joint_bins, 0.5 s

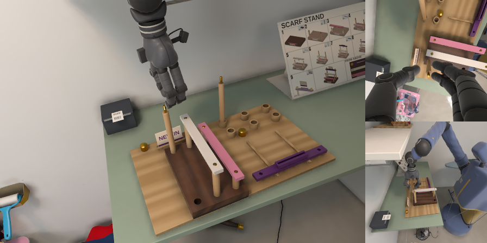R joints 142 0 -114 92 -67 47 -18, 679 176 244, 7 -4 -100, -95 -32 -6, 27, tips 0 -26 176, 15 24 178, -15 24 178. Torso joints 421. Base. Camera 90 203 607, 78 -7 -62, -19 -97 -12

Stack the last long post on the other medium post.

116 147 110 141 137 112 104 46 128 128 128 128 128 128 128 128 128 128 128 128 128
